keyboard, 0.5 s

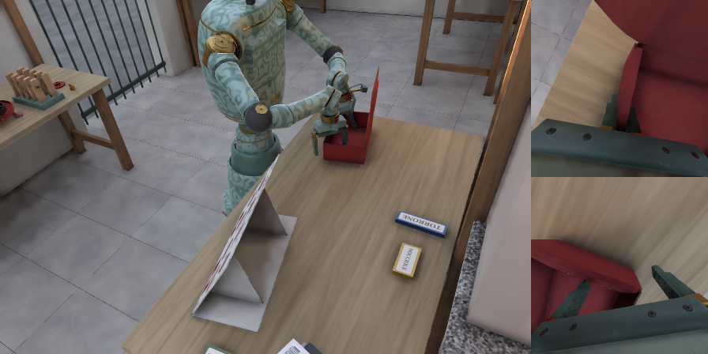R 154 927 1242, 1 100 -6, -95 -1 -30, 109. L 281 953 1438, 35 93 -10, -31 1 -95, 9. Base. Camera 978, -7 64 76, 99 10 0

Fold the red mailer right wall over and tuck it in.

R> d27 f9 s21 k4 q30 l8 x43 L> x9
